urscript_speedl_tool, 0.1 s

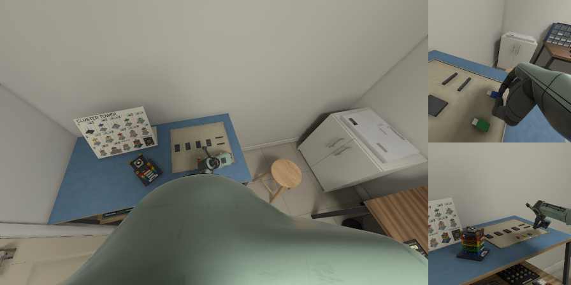R 55 898 438, -8 90 43, 98 -1 22, 3, tips 22 40 128, 24 72 131, 8 54 76, -13 51 67. Base. Camera 941, 0 85 53, 100 0 0

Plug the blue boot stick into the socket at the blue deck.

speedl(in_tool([-0.014, -0.237, -0.032, 0.09, 0.00, -0.23]), a=5)
rq_move(255)
set_thumb([0.001, 0.009, -0.001])
set_index([0.005, -0.015, -0.002])
set_middle([0.000, 0.000, 0.000])
set_ring([0.000, 0.000, 0.000])
set_base([0.000, 0.000, 0.00])
